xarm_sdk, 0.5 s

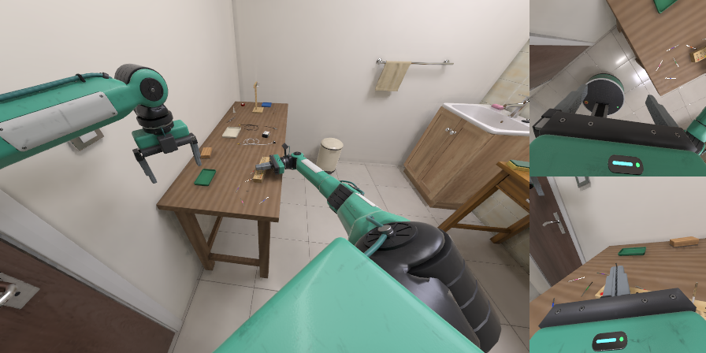R 695 -455 66, 40 92 -2, 92 -40 0, 1. L 570 -95 308, 0 0 -100, 0 -100 0, 110. Camera 122 -54 610, 60 -46 -65, -61 -79 0
right.set_servo_cartesian([694.9, -454.8, 65.7, -177.7, -88.7, 64.3])
right.set_gripper_position(9)
left.set_servo_cartesian([570.0, -94.8, 308.0, -179.9, 0.1, 0.1])
left.set_gripper_position(850)

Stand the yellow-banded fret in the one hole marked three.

right.set_servo_cartesian([697.1, -460.1, 65.0, -179.5, -88.6, 66.0])
right.set_gripper_position(0)
left.set_servo_cartesian([570.0, -95.2, 307.9, -180.0, 0.1, 0.1])
